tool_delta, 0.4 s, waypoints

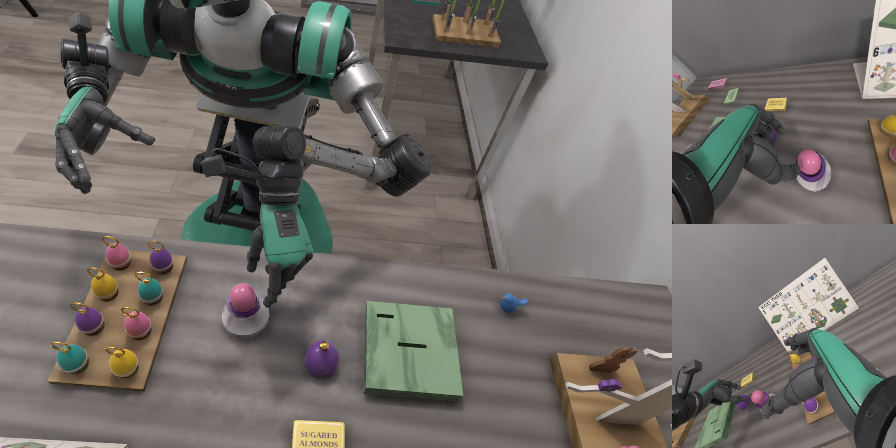R -298 500 516, 78 33 -53, -56 -2 -83, 96, tips 15 -12 123, 21 106 124, 4 106 125, -13 107 122, -28 104 102. L -66 615 373, -29 94 -16, -46 1 89, 36, tips 14 -11 124, 15 -80 126, 7 -43 68, -10 -41 59, -22 -41 53. Camera 750, 7 77 63, 100 -9 0

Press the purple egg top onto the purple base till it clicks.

R500500500 L397419484517527465499t500499500i500499500m499500506r500500506l500501505
